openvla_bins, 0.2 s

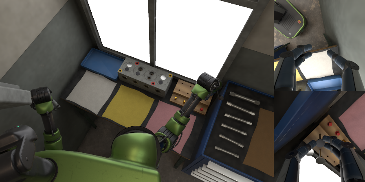R 414 25 1211, 7 43 90, -90 41 -13, 17, tips 0 -16 145, 12 17 146, -12 19 147. L -481 74 1210, 7 44 90, -69 -63 36, 40, tips 0 29 146, 12 -28 147, -12 -28 147. Base. Camera 1247, -7 -44 -90

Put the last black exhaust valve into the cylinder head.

128 123 118 128 128 128 5 128 128 128 128 128 128 128 128 128 128 128 128 128 128 128 81 128 128 128 128 128 128 128 128 128 128 128 128
